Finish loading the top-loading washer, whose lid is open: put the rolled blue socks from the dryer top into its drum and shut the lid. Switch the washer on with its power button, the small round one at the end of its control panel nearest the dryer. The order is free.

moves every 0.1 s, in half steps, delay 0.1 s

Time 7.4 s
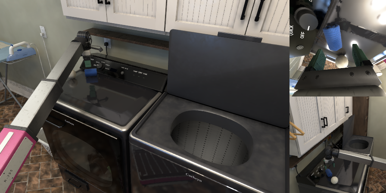C533 R404644577500600500525500403076e399602553

R500498500
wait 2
R500496498
hold
R502492496
hold
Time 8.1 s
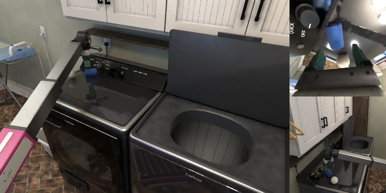C533 R404644577500600500525500403076e399602553

hold
hold
R500522500
R500550502
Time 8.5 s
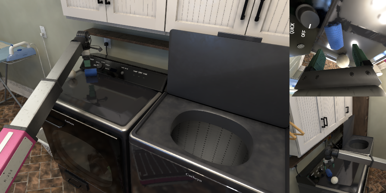C533 R404646577500600500525500403076e399604553

R500568504
R500570504
R500564502
R502550500
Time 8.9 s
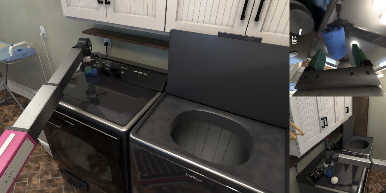C533 R403660578500600500525500403076e399617554

R502528500
hold
hold
R500496498500500500465
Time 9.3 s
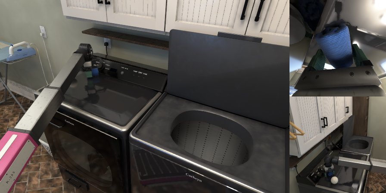C533 R403665578500600500525500403076e399621554

hold
hold
hold
hold
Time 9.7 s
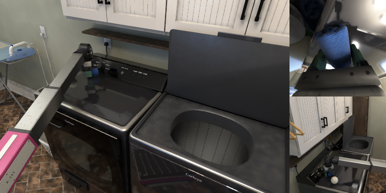C533 R403665578500600500525500403061e398621554

hold
hold
hold
hold
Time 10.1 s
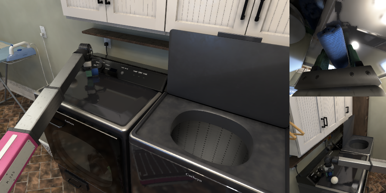C533 R403665578500600500525500403049e399621554

R502472498500500500490
R502444498500500500490
R502420498500500500490
R500410498500500500490
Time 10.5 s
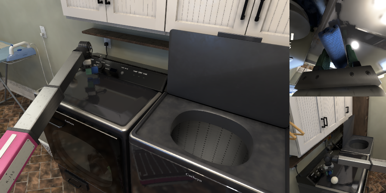C533 R403658578500600500525500403045e399612554

R500418498500500500490
R502442498500500500490
R502468498500500500490
hold
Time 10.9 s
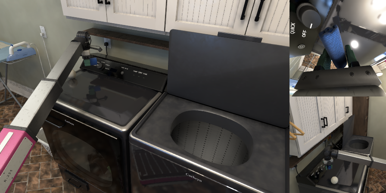C533 R403643578500600500525500403042e399600554

hold
hold
hold
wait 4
R521496484
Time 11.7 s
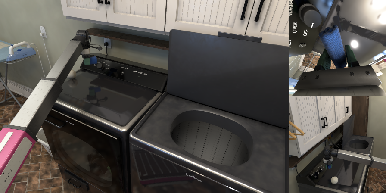C533 R403643578500600500525499403041e399601554

R545496466
R567496447502498500500
R580496437
R584496431500498500500
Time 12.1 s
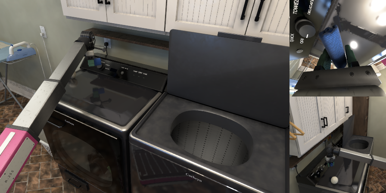C533 R416643568500600500526500403041e410601545

R586496431502498498500
R586494431504496498500
R584494431504496498500
R586494431502498498500
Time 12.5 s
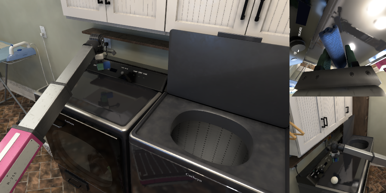C533 R435642554501600503528502404041e427601530

R586496433502498496500
R586496433504498496500
R586496431
R586496431502498498500
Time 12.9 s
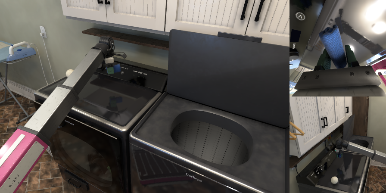C533 R454642539502600505530504405041e443601515

R584496433500496498500
R584496433500496498500
R586496431500498498500
R586496431500498498500
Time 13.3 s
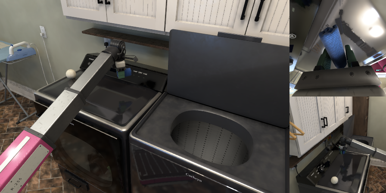C533 R472642525503600506532505405041e459601501

R584496431500498498500
R584496431500498498500
R586496431500498498500
R586496431498498498500
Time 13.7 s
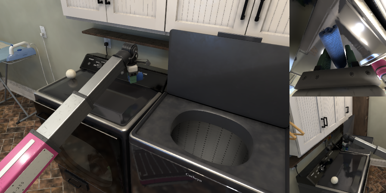C533 R493642509504600506534504406041e475601488

R584496431498498498500
R584494431498496498500
R586494431
R586496431
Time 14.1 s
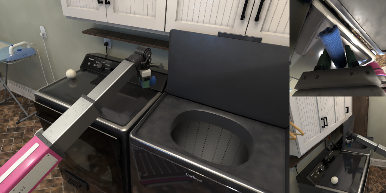C533 R512641494505600505536503407041e492601475

R584496431500498498500
R584496431498496498500
R584496431
R586496431498498500500
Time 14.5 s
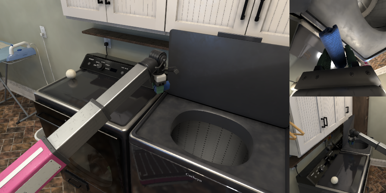C533 R530641479505600505538502407041e508600463

R586496431
R584496431498498500500
R584496431498496500500
R584498431
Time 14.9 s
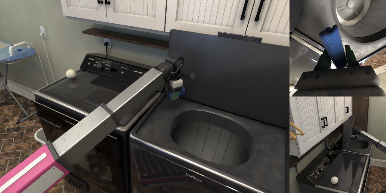C533 R549641465505600504540502408041e525600450

R584498431498498500500
R584502431498498500500
R584508433498498500500
R580524435498498502500
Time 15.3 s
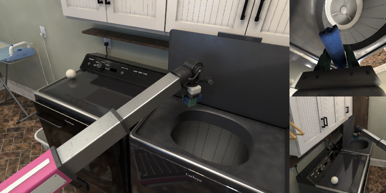C533 R565642452505600503541501409041e543601438

R572542438496498504500
R559564449496498506500
R543584462496498506500
R526596474
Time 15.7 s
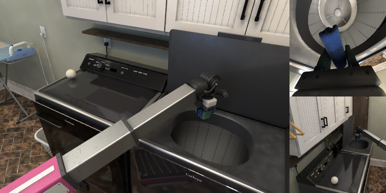C533 R579658440500600500543500410041e557613430

R509602487
R500604496
R496604500
R494602501
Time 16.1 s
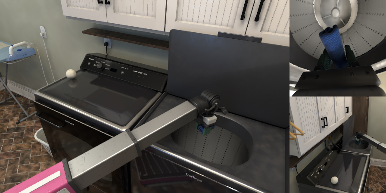C533 R579679440500600500543500410041e557634428

R494598501
R494580499
R496554500
R498526500
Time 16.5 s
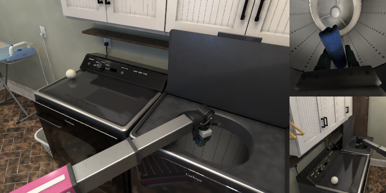C533 R578697440501600500543500410041e556650428

hold
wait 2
R500498500500500500527
hold
hold
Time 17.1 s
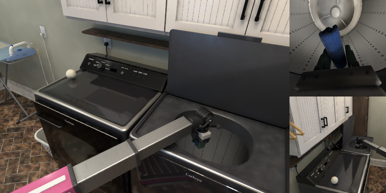C533 R578698440501600500543500410041e555651428

hold
hold
hold
R502484498500502498500
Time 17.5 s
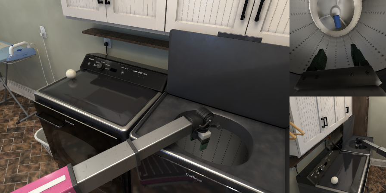C533 R578698440501600500543499410068e555651428

R506458499499504494500
R508428497497508488500
R510404497496512482500
R510392499496514480500
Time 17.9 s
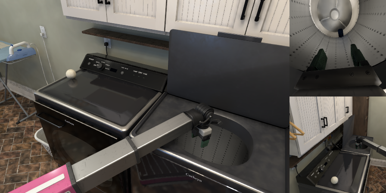C533 R579684440509600497537494407068e553639429

R508388499496514480500
R502388502494516477500
R493390511494518473500
R478398522494518471460
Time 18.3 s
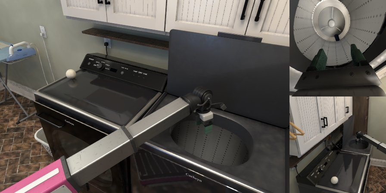C533 R580663440523597492526486404068e546619433

R463410533493520469460
R450422542493522469460
R440434549493520469470
R433446553493520469500
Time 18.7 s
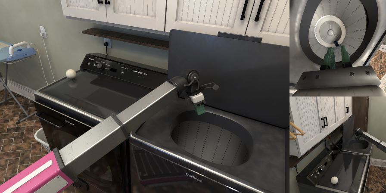C533 R571644448543589483507478403008e528607445

R429454556493520469500
R425456560493520469500
R423456560493522469500
R423458560493522469500
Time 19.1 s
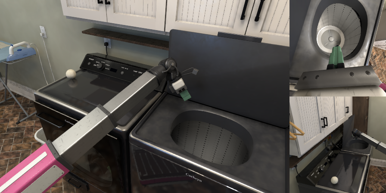C533 R554634461559575470486473405000e506605462

R423458560493520469500
R423456558493520469500
R423456558493520469500
R427456560492522471500
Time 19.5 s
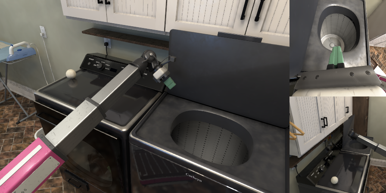C533 R535624476570556454462474411000e486604480

R430456562492522471500
R444456566493520469500
R462458569493520469500
R483458577493520469500
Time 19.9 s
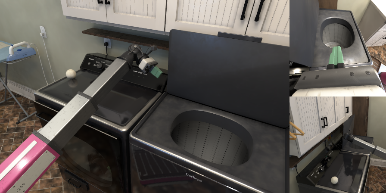C533 R523616488572539442446480419000e474604499

R505460585493522469500
R525462586493522469500
R541464588492520471500
R554468579494516473500
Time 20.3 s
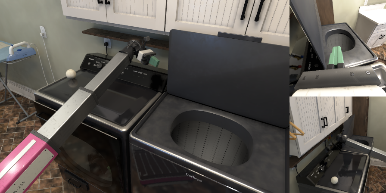C533 R525608507568519429430490430000e480605524

R567470560494516477500
R572476524496512482500
R571486488497506490500
R561494467498502496500
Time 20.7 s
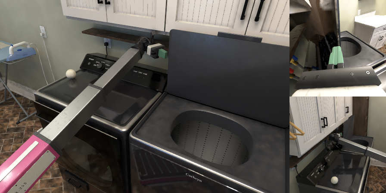C533 R539602518562506422422500437000e497606535

R551498462
R532498473
hold
R504496496
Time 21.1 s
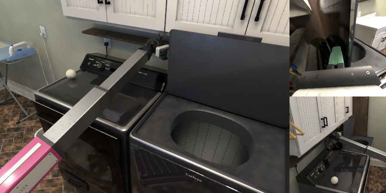C533 R548602512562504422422500438000e503606530

hold
hold
R488502475504500502500
R472506447505498506500
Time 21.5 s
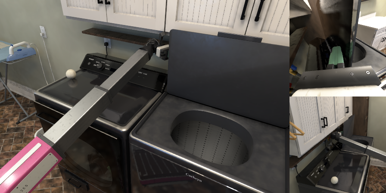C533 R548602511562505422422500438000e503606528

R458512422509496511500
R448520407515494515500
R444530403520492522500
R446536405524492526500
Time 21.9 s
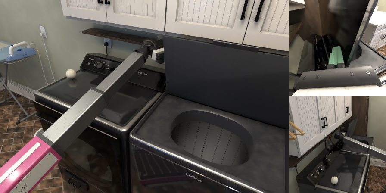C533 R539606495564518425424499435000e492604509

R451544414526490526500
R454550422526490526500
R458554430526490528500
R463558437526490528500
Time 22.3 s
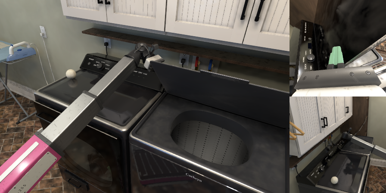C533 R528618476563547438431497428000e483603488

R469564445526490528500
R472566451526490528500
R475568458526488528500
R479570460526488526500
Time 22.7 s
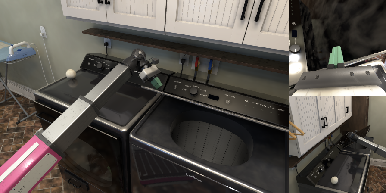C533 R522633466555569454438498422000e480607470

R483570466526490526500
R486568473526490526500
R490566479524490524500
R491562485522490524500
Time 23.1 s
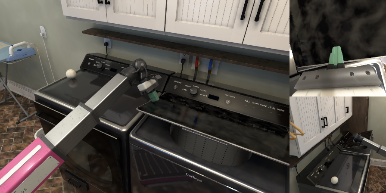C533 R519646461545584470443501418000e482614456

R497556490520492522500
R499552492519492518500
R499548494517492517500
R500544496517494515500
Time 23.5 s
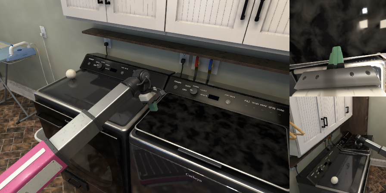C533 R518659459533593486448505415000e486621448

R500538498515496513500
R500532496511496511500
R500518496505496506500
hold
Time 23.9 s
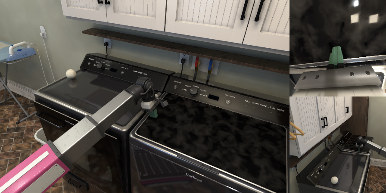C533 R518666458524597496450509414000e489625444

hold
R509492515504500500500
R519474534512498499500
R532454553518496496500
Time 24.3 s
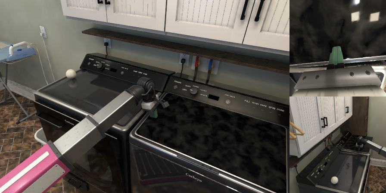C533 R519665461523597499451511414000e491623445

R540444568523496494500
R548446578527498494500
R549452582529496494500
R551460587529496494500
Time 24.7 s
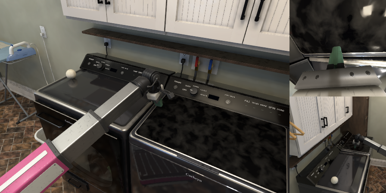C533 R529653479527594519454530416000e498614453

R551468589529496494500
R553476589529496494500
R553482589527496494500
R553486589526496496500
